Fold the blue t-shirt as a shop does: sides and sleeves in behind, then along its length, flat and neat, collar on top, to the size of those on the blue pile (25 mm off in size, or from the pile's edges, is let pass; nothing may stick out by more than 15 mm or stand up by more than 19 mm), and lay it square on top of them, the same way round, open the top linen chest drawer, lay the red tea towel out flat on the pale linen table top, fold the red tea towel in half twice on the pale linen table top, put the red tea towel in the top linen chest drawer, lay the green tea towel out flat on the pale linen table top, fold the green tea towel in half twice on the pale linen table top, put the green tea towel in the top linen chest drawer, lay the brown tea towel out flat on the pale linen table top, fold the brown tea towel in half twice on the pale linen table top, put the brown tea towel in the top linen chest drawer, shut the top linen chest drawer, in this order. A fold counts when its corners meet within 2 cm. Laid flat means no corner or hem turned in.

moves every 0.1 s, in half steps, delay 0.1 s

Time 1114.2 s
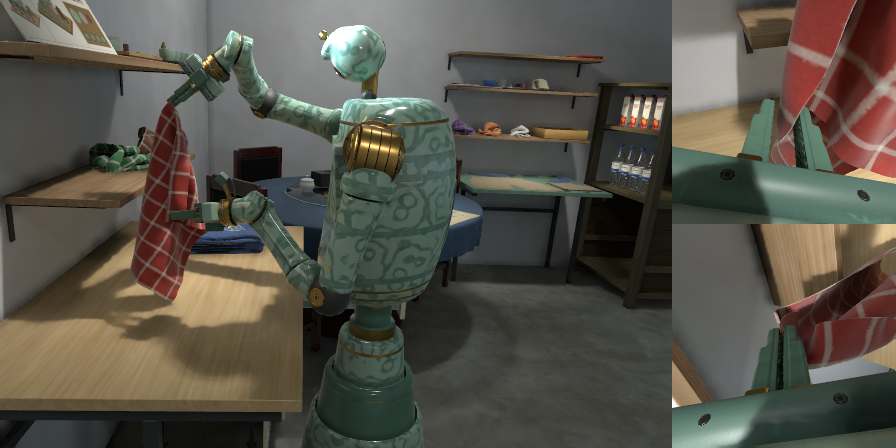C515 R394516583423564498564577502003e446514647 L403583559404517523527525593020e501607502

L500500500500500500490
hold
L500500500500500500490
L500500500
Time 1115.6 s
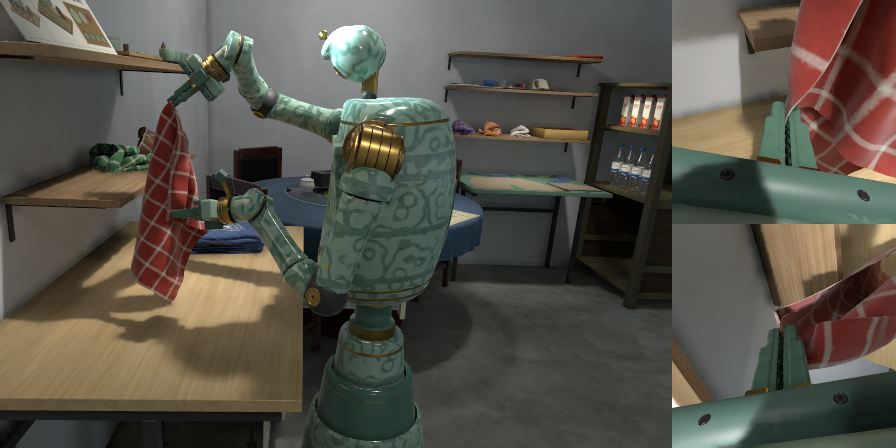C515 R394516583423564498564577502003e446514647 L403581556405521523528531591002e498606499

R500504506 L495474465473502494500
R502504507500500503500 L495472465474502495500
R500504506 L496472466474502495500
R502504504 L496468466473502494500
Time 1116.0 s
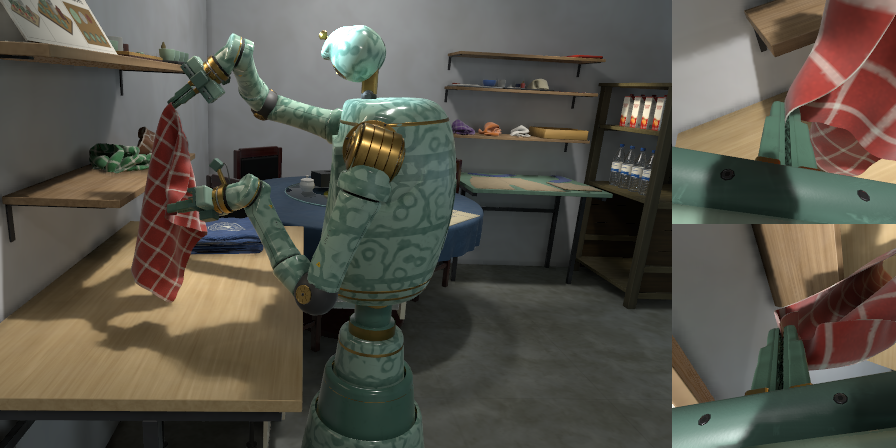C515 R393517584422563498563578502003e446516649 L402575548406529520532546583002e492604496

R500504506 L495468468473502494500
R502506507500500503500 L496468469474502492500
R502506507 L496466469476502494500
R502506507 L495464470474500495500
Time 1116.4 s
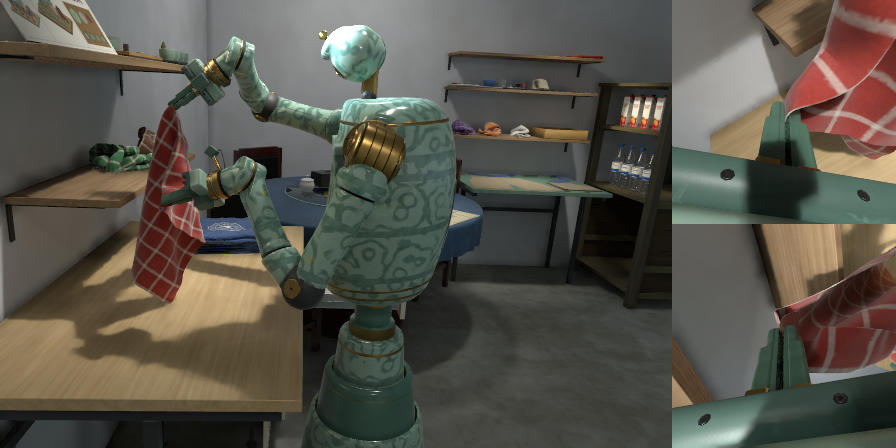C515 R393519586421562498562579502003e447517650 L401569541408537515536560572002e485601497

R500506506 L495464470474502495500
R500506506499500501500 L494462472473504494500
R502506507500500503500 L495460473473506494500
R500506508500500503500 L497458475474508495500
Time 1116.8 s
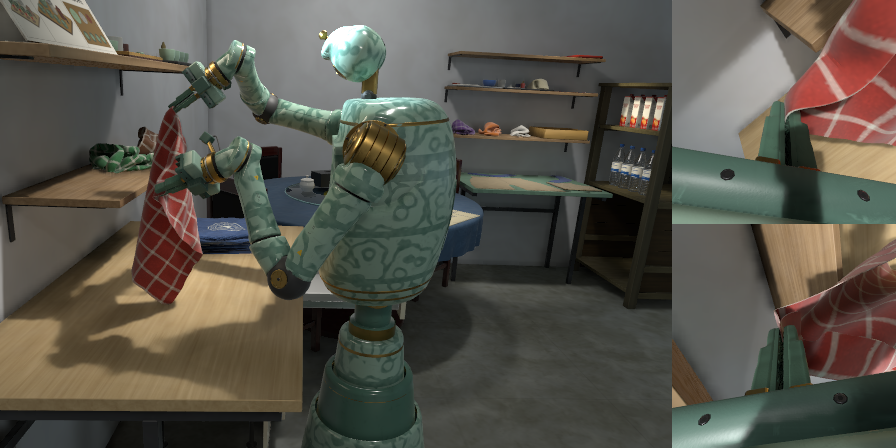C515 R393520587421561498561579502003e447519652 L399561535410543510540571558002e477596501

R500508508 L497458475476510494500e458470510
R502510507500500503500 L494456475476510494500e457466514
R502510507 L492454476474508495500
R500510508500502503500 L495452476474508495500
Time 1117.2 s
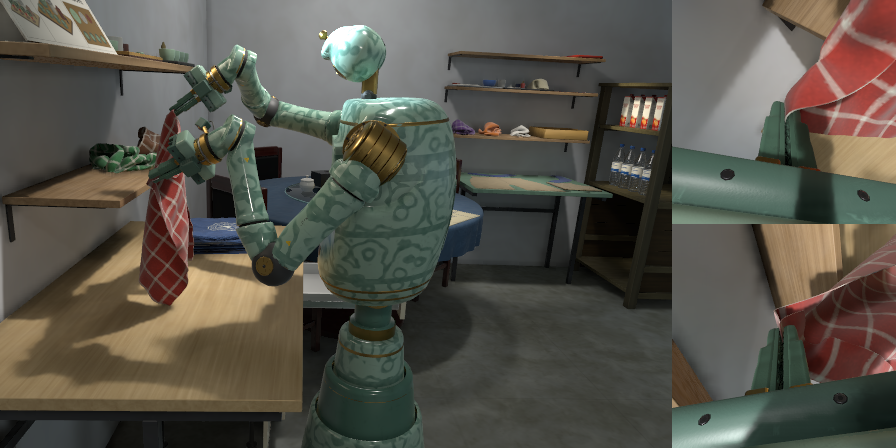C515 R393522588420560498560580502003e448521654 L398552530413548508547578541002e469590504

R500510508 L495450476474508495500
R500510508499500501500 L494448478474508495500
R500510508 L494446478474508495500
R502512510500500503500 L494446480474510495500
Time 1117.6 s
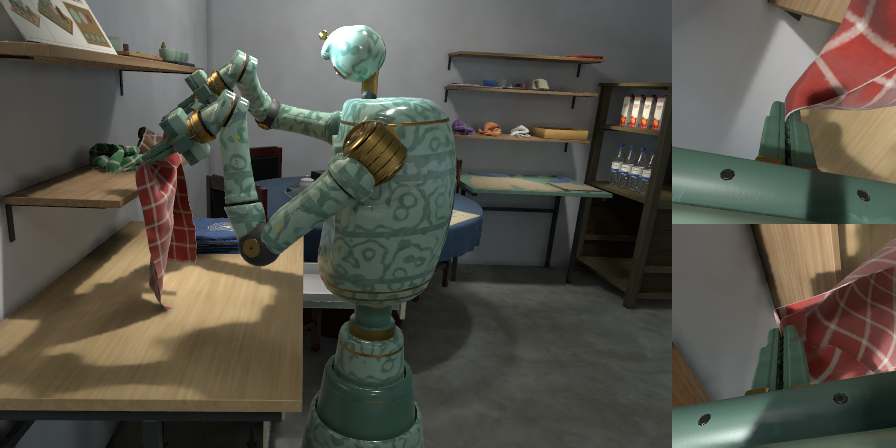C515 R393525590419559498559581501003e448523656 L396541525415553504553582523002e461580511

R502512510 L494444480474510495500
R500512508500500503500 L492442479474508495500
R500510508 L494444480476506496500e482442560
R502508504 L497464489483504498500
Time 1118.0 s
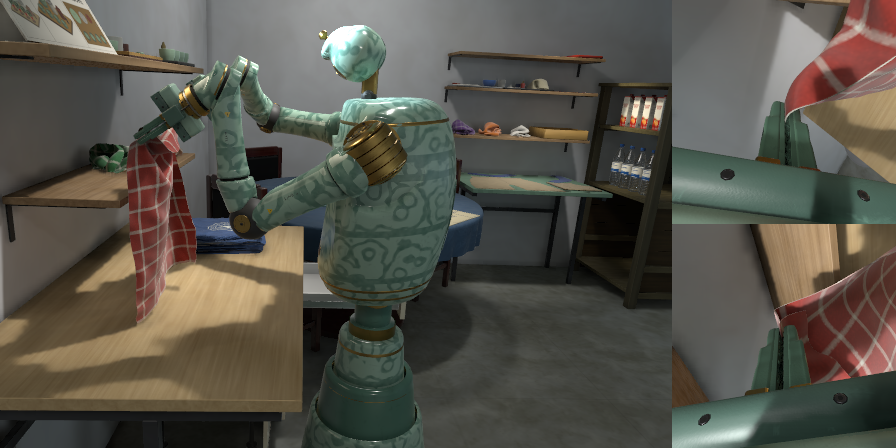C515 R393527592418558498558582502003e449526658 L394529521418557500557582504002e455568522

hold
L503498497
R501498499
hold
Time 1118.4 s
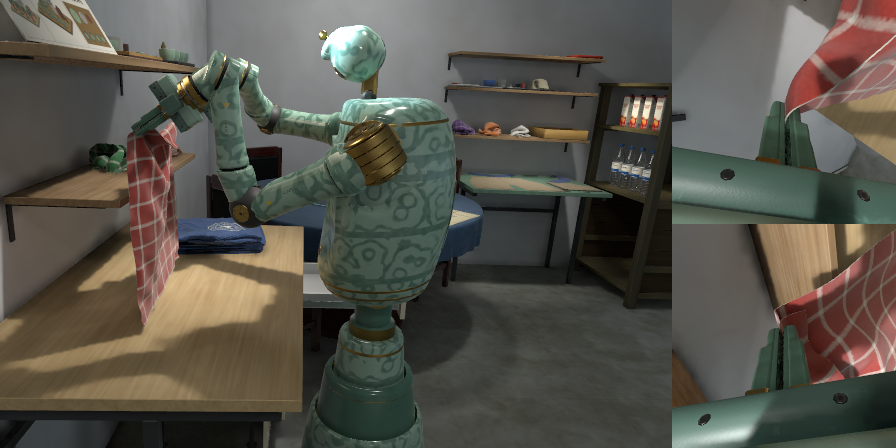C515 R393528592418558498558582502003e449527658 L395528520418557498557582501002e455566524

hold
hold
hold
hold
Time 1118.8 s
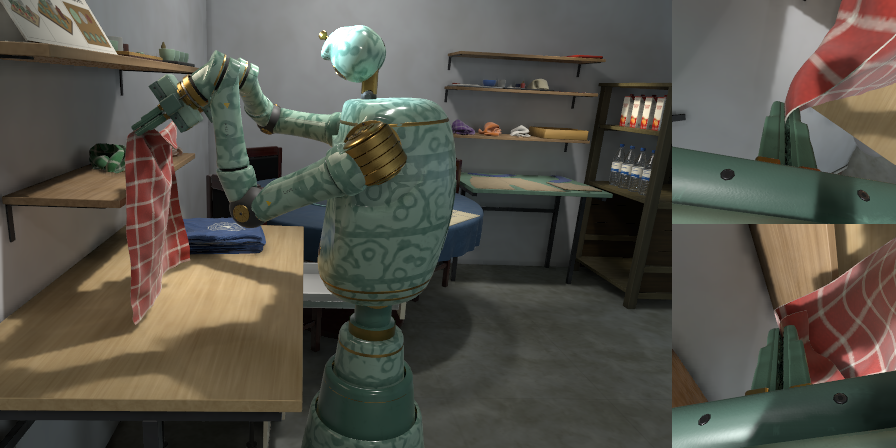C515 R393528592418558498558582502003e449527658 L395528520418557498557582502002e455566524

hold
hold
hold
hold
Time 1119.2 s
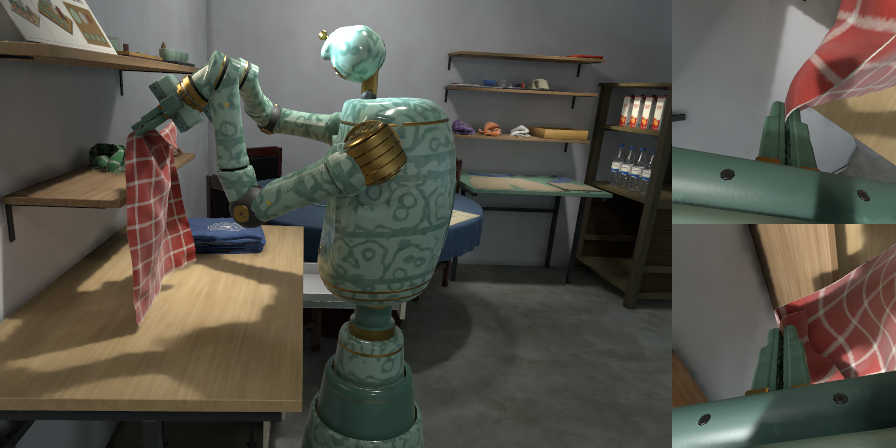C515 R393528593418558498558582502003e449527658 L395528520418557498557582502002e455566524

hold
hold
hold
hold
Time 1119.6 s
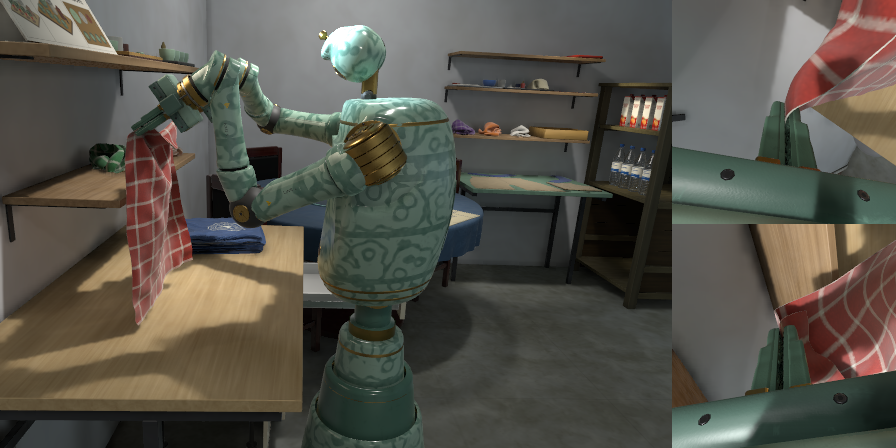C515 R393528593418558498558582502003e449527658 L395528520418557498557582502002e455566524

hold
hold
hold
hold
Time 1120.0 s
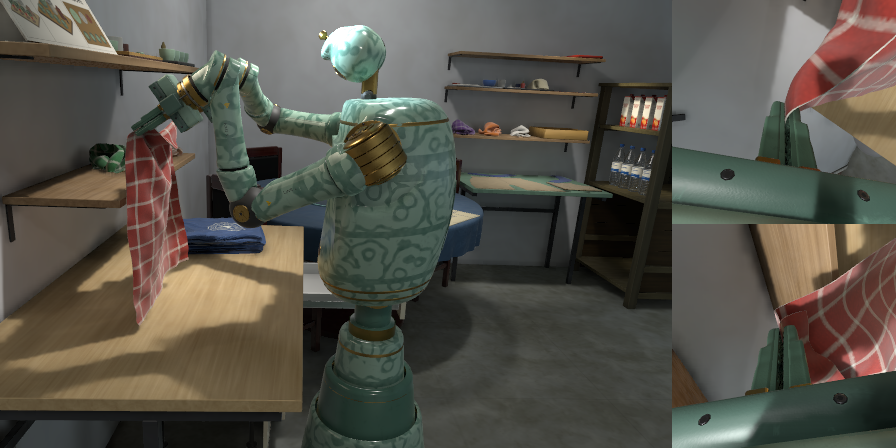C515 R393528593418558498558582502003e449527658 L395528520418557498557582502002e455566524

hold
hold
hold
hold
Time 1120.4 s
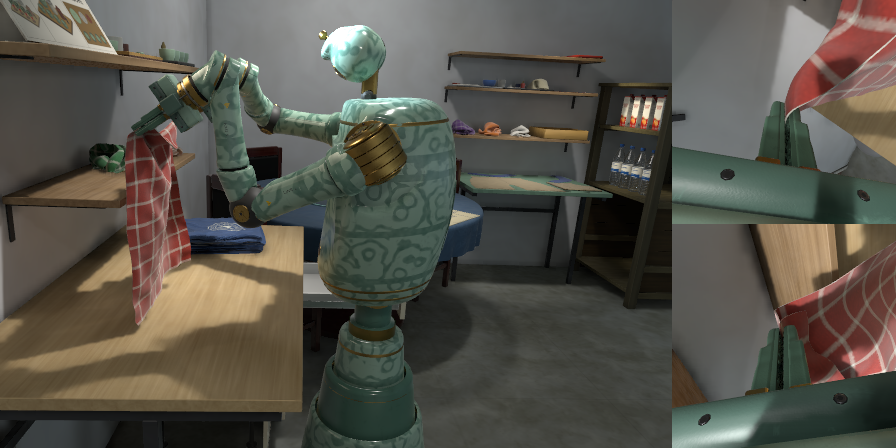C515 R393528592418558498558582502003e449527658 L395528520418557498557582502002e455566524

hold
hold
hold
hold
B500504500
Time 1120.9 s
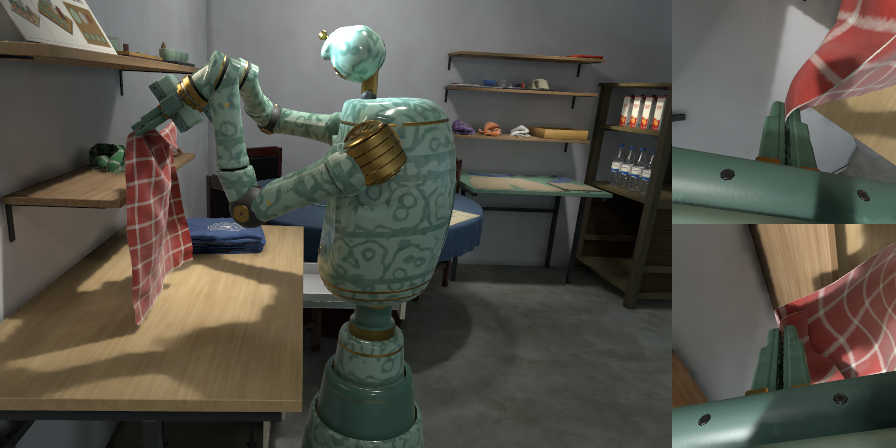C515 R393528592418558498558582502003e449527658 L395528520418557498557582502002e455566524

B500513500
B499525500
B499536501
B499545501
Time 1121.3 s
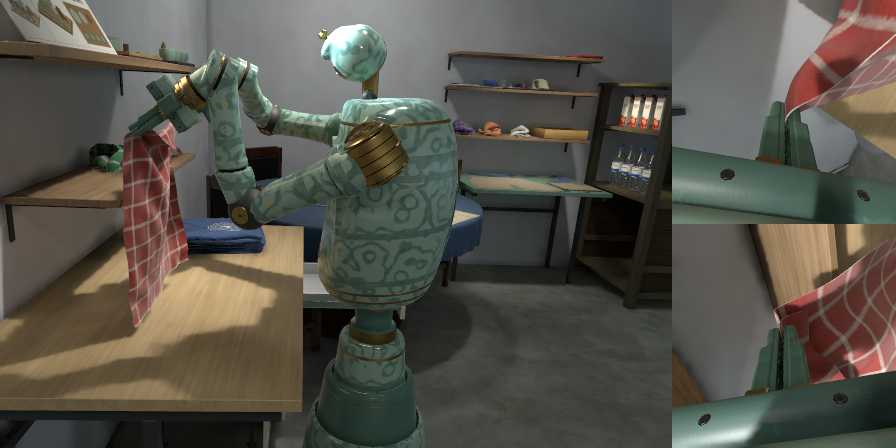C515 R393528583418558498558582501003e450527648 L395528511418557498557582501002e455566515

B499550501
B499552501
B499552501
B499547501
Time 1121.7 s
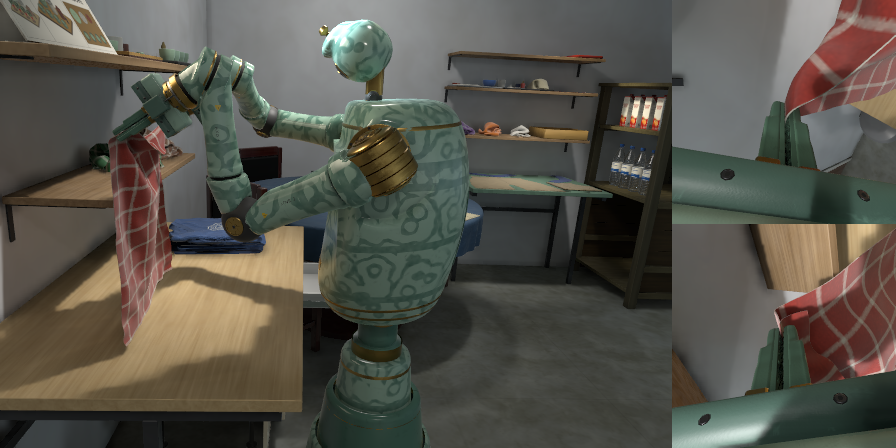C515 R394528561418558498558582502003e450527626 L396528488418557498557582502002e456566493

B499538501
R502500507499500501500 B500529501
B500517501
hold
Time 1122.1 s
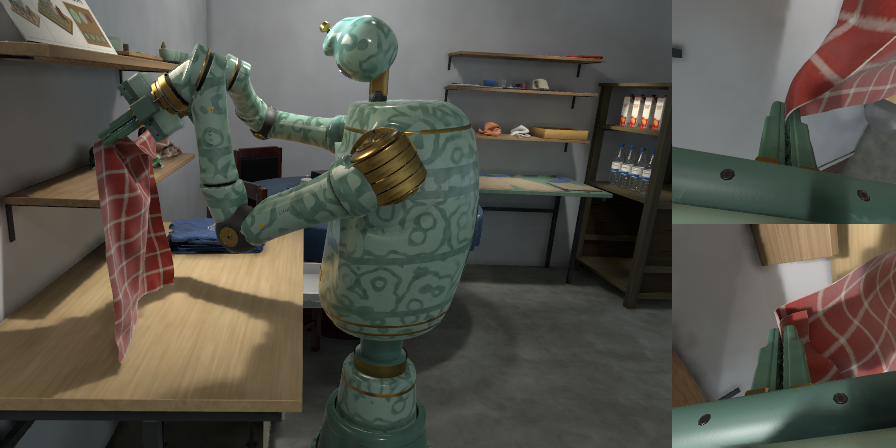C515 R395528547418557498557582502003e450527614 L397528475418557498557582502002e457566480

hold
hold
hold
hold
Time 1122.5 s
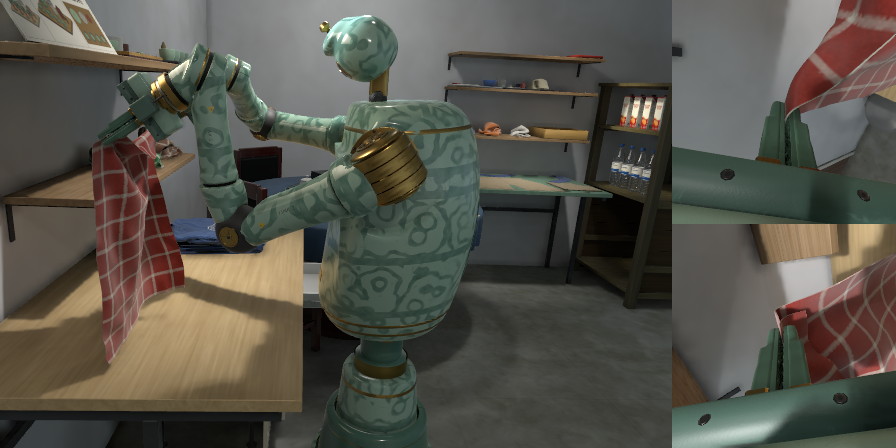C515 R395528548418557497557582502003e451527614 L397528475418557498557582502002e457566480

hold
hold
hold
hold
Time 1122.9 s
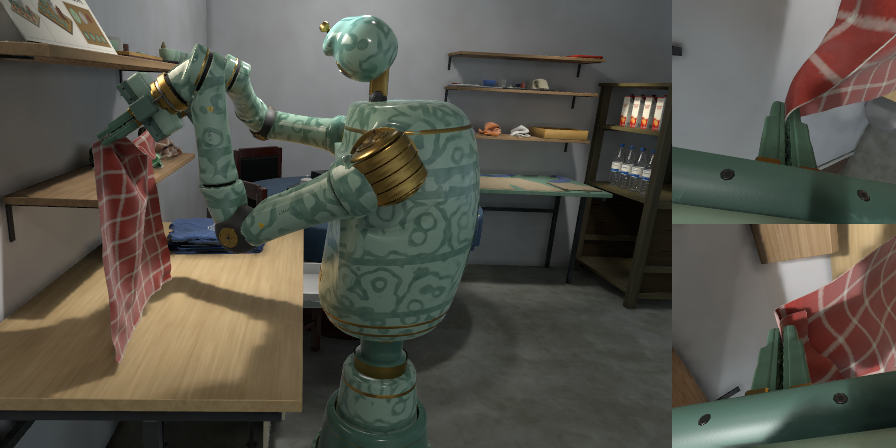C515 R395528548418557497557582502003e450527614 L397528475418557498557582502002e457566480

R483502500500500503500 L483500498500500503500
R465506502500500508500 L466502495499500507500
R458510501499500510500 L456504494500500508500
R458510501499500510500 L456504494502502510500
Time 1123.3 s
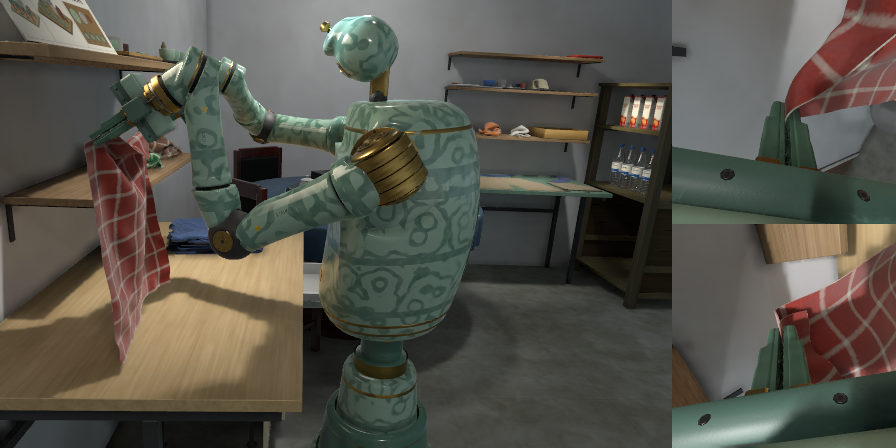C515 R388529548416554498554584502003e450531613 L391529475416554497554584502002e454568469

R459508502499500510500 L459502494500502511500
R459506502500500511500 L460500493500502511500
R459506502500500511500 L457502493499502510500
R459508502499500510500 L457502493499500510500
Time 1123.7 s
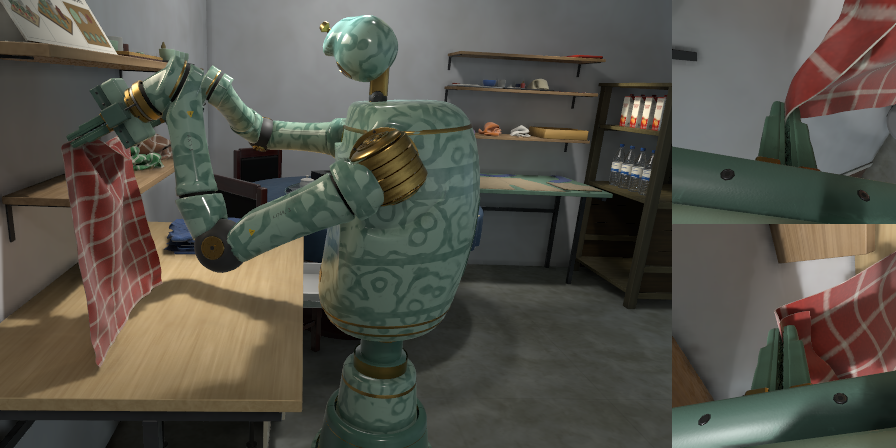C515 R379531549413548498548588502003e449535612 L381529474413549498549587501002e453567455

R459508502499500510500 L457502495500500511500
R459508502499500510500 L457500495502500510500
R460508501499500510500 L459500494502500510500
R460508501500500511500 L459502494499502510500
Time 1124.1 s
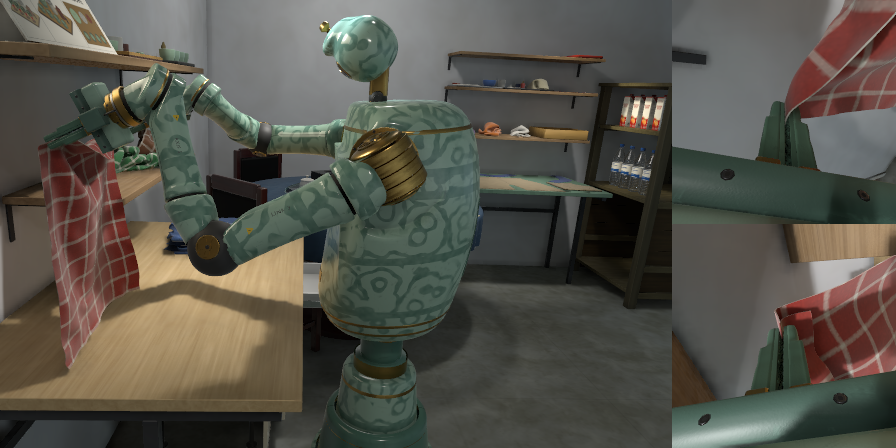C515 R370533549410543498543590501003e449538610 L372530473410543497543590502002e452566448

R459508502500500511500 L459502494499502510500
R459508502499500510500 L459502494500500511500
R459506502499500510500 L459502494500500511500
R459506502499500510500 L457502495499500510500
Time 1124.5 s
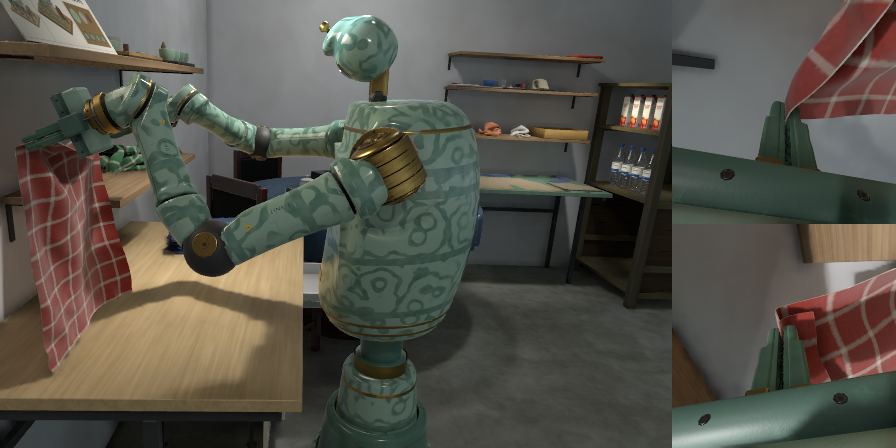C515 R361535550407536498536593501003e448541608 L363531472407537498537593501002e452564443

R460508501499500510500 L459500494499500510500
R465508502500500508500 L462500494499500510500
R479504502500500506500 L476500496
L493498499
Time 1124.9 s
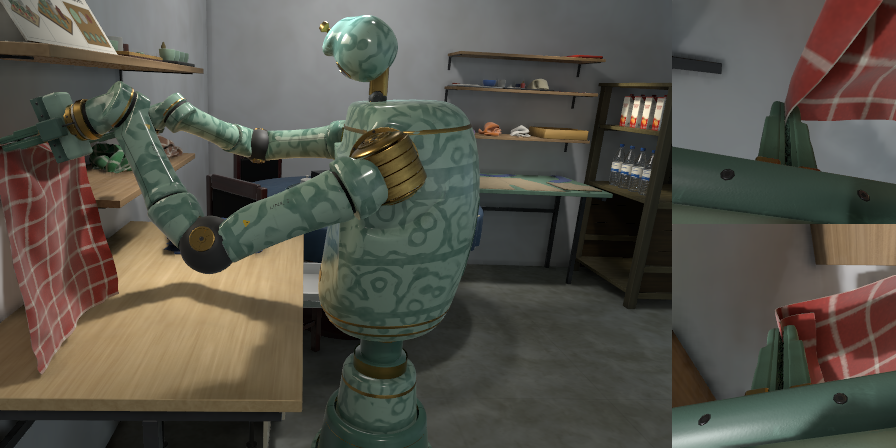C515 R353537550405531498531595501003e448542606 L355532471405532497532595500002e451562442

hold
L503496500501500501500
R500498500
hold
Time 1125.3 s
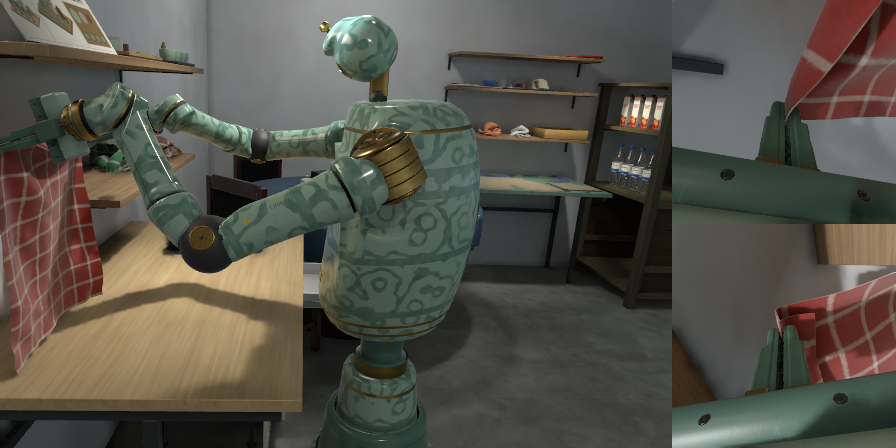C515 R353537550405531498531595501003e448542606 L355531471405531498531595501002e451562442

hold
R503498500
hold
R503498500
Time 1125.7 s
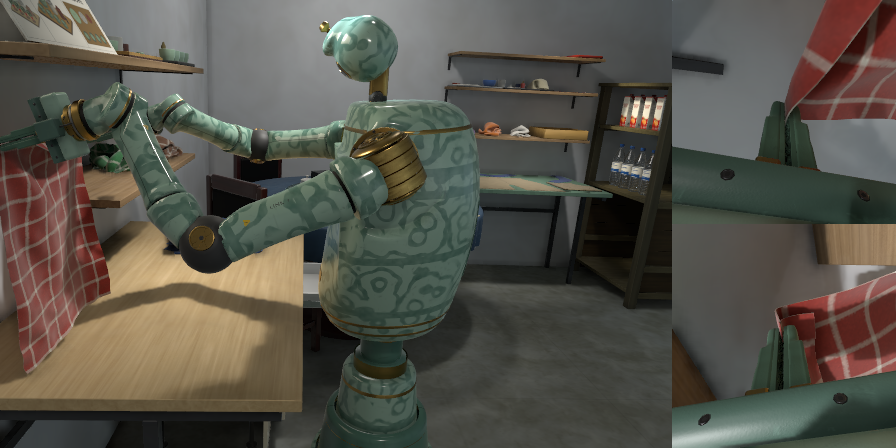C515 R353537550405531498531595501003e448542606 L355531471405531498531595501002e451562442

hold
hold
hold
hold
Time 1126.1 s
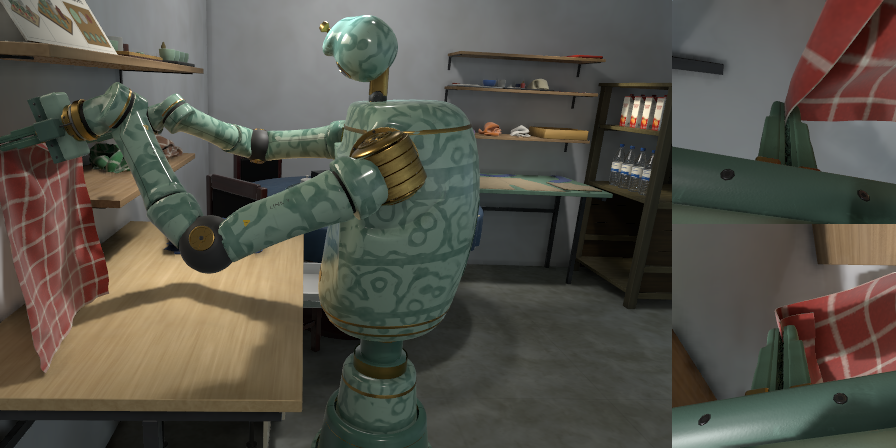C515 R354537550405531498531595501003e448542606 L355531471405531498531595501002e451562442

R501498499
hold
hold
hold
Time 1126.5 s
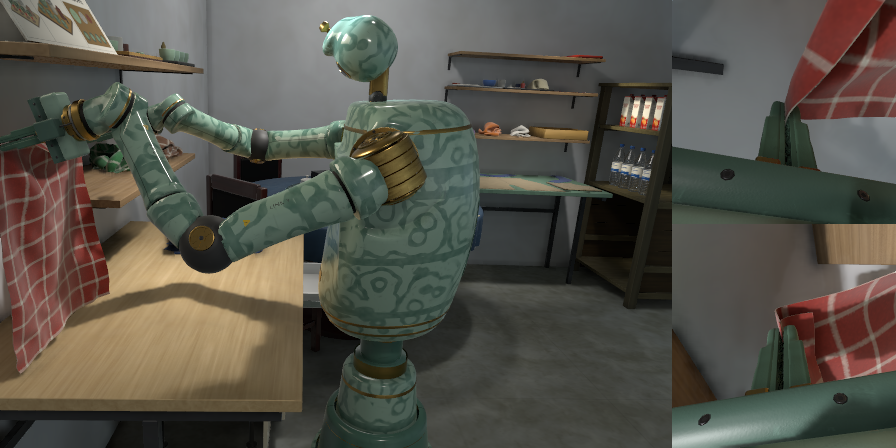C515 R354537550405531498531595501003e448542606 L355531471405531498531595501002e451562442

hold
hold
hold
hold
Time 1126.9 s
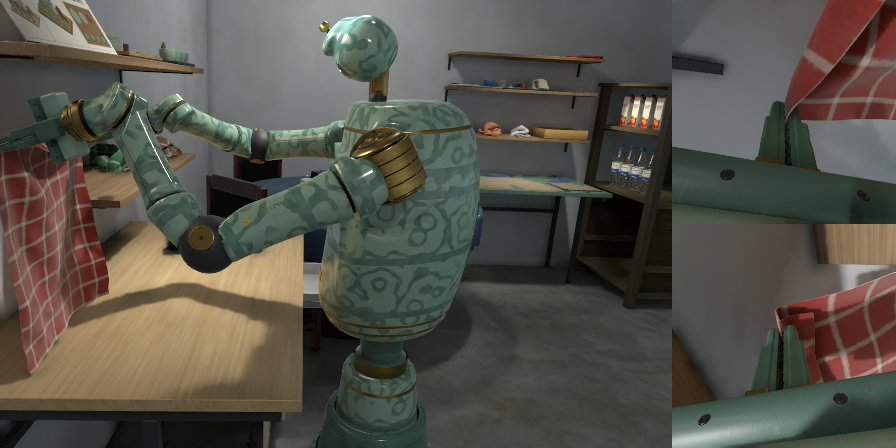C515 R354537550405531498531595501003e448542606 L355531471405531498531595501002e451562442

hold
hold
hold
hold
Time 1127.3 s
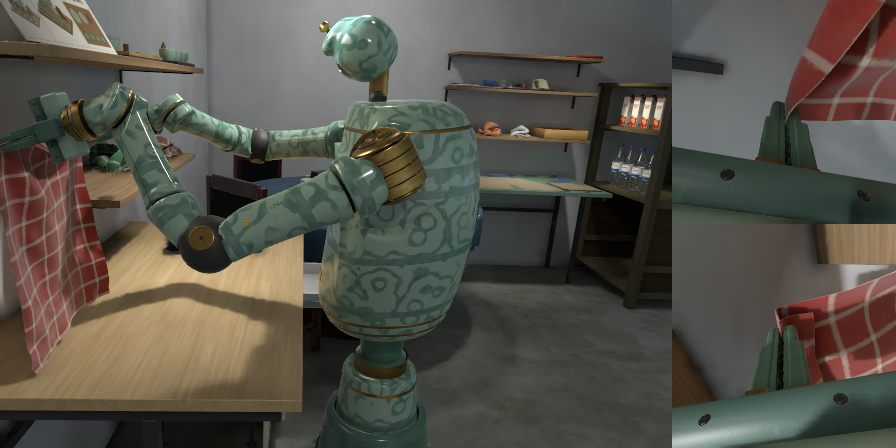C515 R354537550405531498531595501003e448542606 L355531471405531498531595501002e451562442

hold
hold
hold
hold
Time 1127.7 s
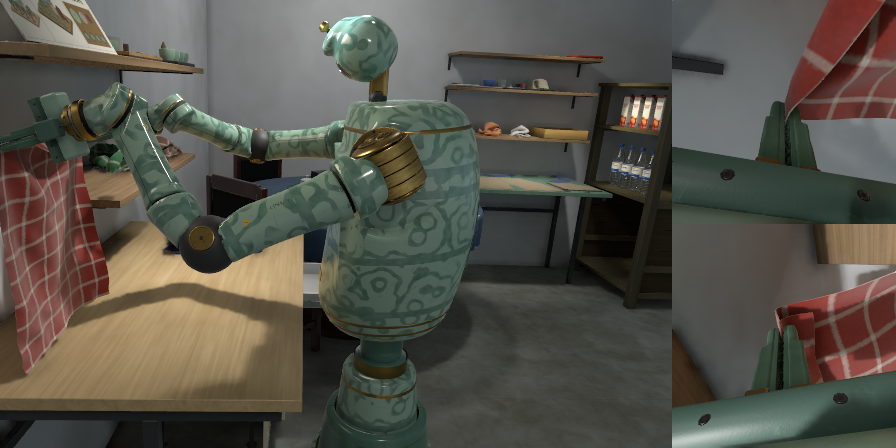C515 R354537550405531498531595501003e448542606 L355531471405531498531595501002e451562442

hold
hold
hold
hold
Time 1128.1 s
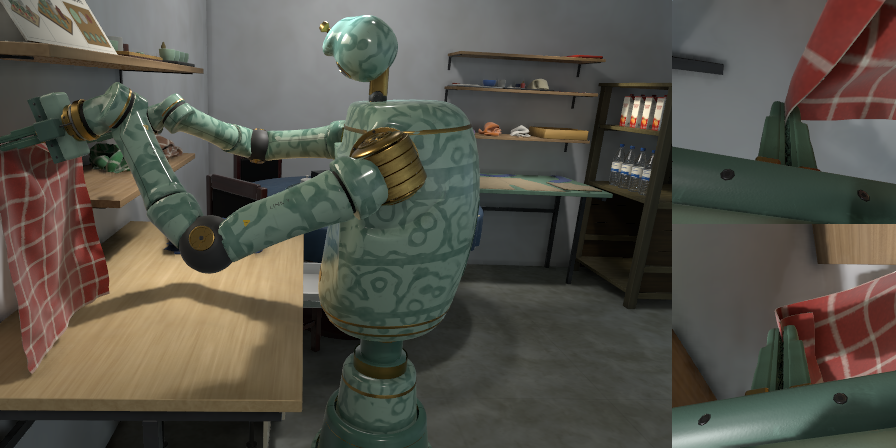C515 R354537550405531498531595501003e448542606 L355531471405531498531595501002e451562442

hold
R507512501 L510512498
R516526501500500497500 L517528500500500497500
R523532502500500494500 L523534499500500494500
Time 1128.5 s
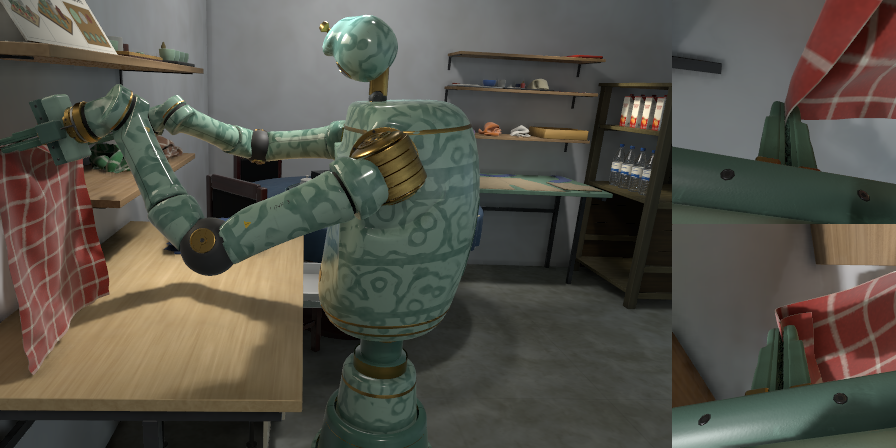C515 R355540550405532498532595501003e448544607 L357534471405532498532595501002e453565441

R527530504500500494500 L525530499500500494500
R531530502500500494500 L531528499500500494500
R537526502501500493500 L535526500500500492500
R541526503501500490500 L542524502500500492500
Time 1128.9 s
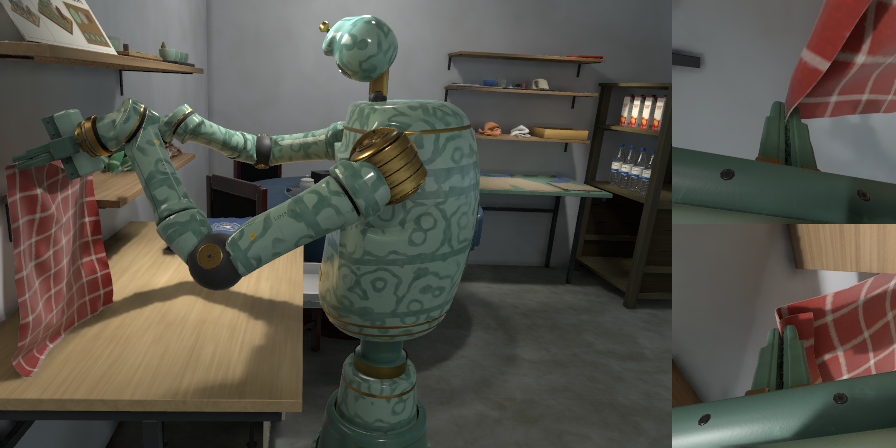C515 R361546550407536498536593501003e450547610 L363541470407536498536593501002e456570440

R547524503500500489500 L547526503500500492500
R550526503500500489500e510504518 L548526502500500489500
R550528503501502490500e512504519 L548528502500500489500
R548532502501500490500 L548532502500500489500
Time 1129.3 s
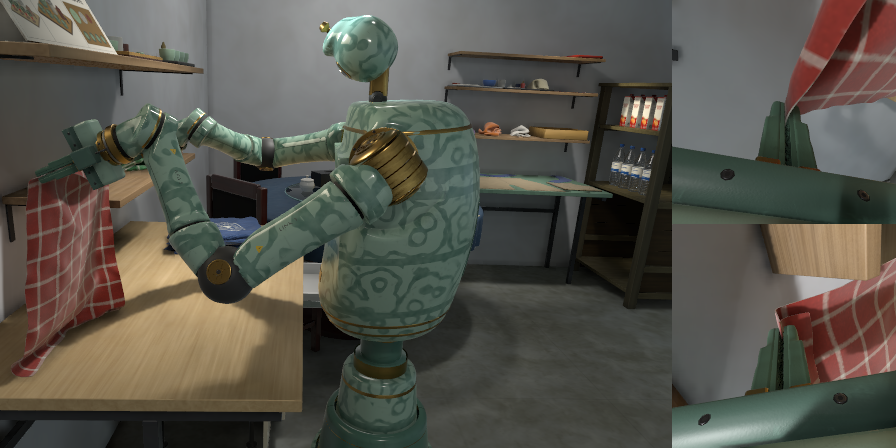C515 R371552551410543498543590501003e453549614 L373546471410543498543590501002e460576441

R547536503500500489500 L548536502500500489500
R547540503501500487500 L550538503501500487500
R550540503501500487500 L550542503501500487500
R550544503501500487500 L550544503501500487500
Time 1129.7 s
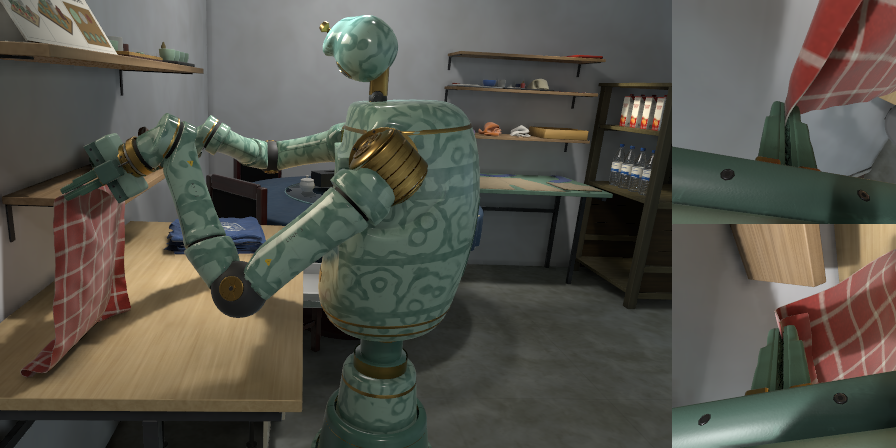C515 R381560552413550498550587501003e456551617 L383554471413550498550587501002e465583443

R550546503501502487500 L550546503498498487500
R550546503500502489500 L550548503498498487500
R551548502498500487500 L551550502501500487500
R551550502500500486500 L551552502501500487500
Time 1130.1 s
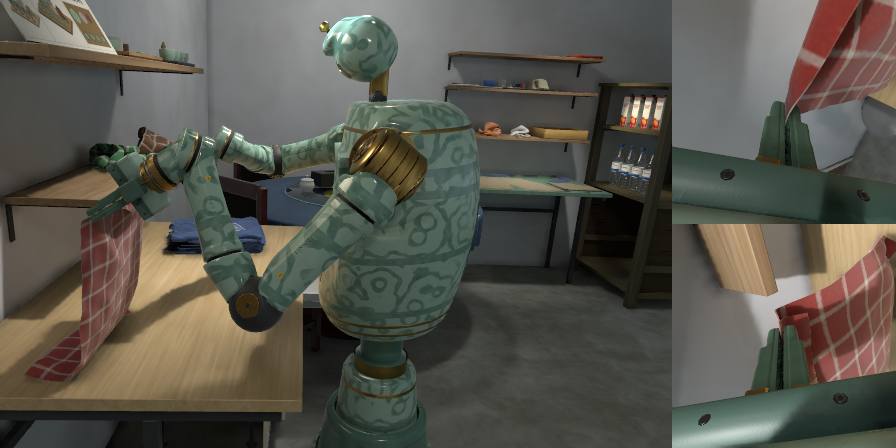C515 R392570552418557498557582501003e459555620 L394565472418557498557582501002e472590445

R550550503501500487500 L551552502501500487500
R550552503501500487500 L550554503500500486500
R550552503501500487500 L552554503500500486500
R550550503500500489500 L552554503500500489500
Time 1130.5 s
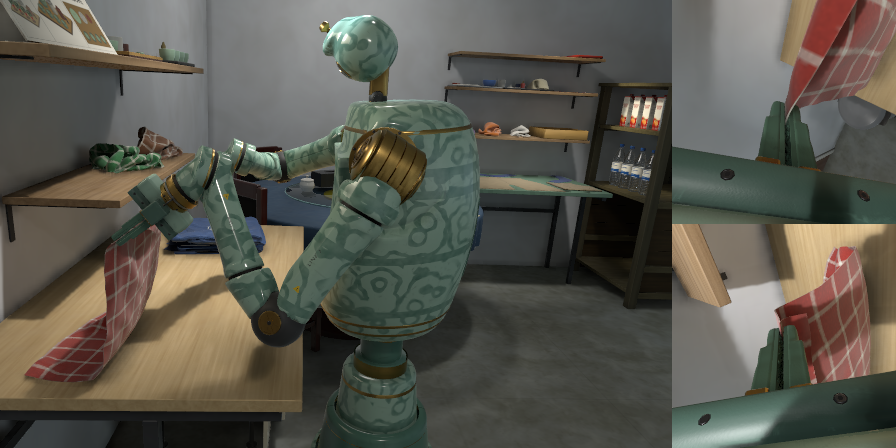C515 R402581553423564498564577501003e463560622 L405576472423564498564577501002e482597446

R550550503500500489500 L551554502500500489500
R548550502501500487500 L548552502501500487500e544522497
R547550503501500487500 L548550502500500486500e544520497
R547548503501500487500 L550550503498500487500
